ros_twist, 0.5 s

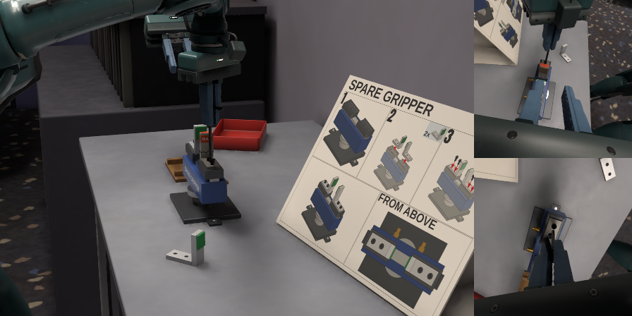R 452 19 198, 0 0 -100, -86 -52 0, 5. L 435 173 264, 0 -81 -58, -100 1 0, 26. Base. Camera 144 -1206 541, 27 91 -31, 96 -28 0

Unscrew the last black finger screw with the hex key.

right_twist: {linear: {x: -0.003, y: 0.010, z: -0.002}, angular: {x: 0.01, y: 0.00, z: -2.22}}
right_gripper: {position: 0.000}
left_twist: {linear: {x: 0.000, y: 0.000, z: 0.000}, angular: {x: 0.00, y: 0.00, z: 0.00}}
left_gripper: {position: 0.026}
cmd_vel: {linear: {x: 0.000, y: 0.000}, angular: {z: 0.000}}
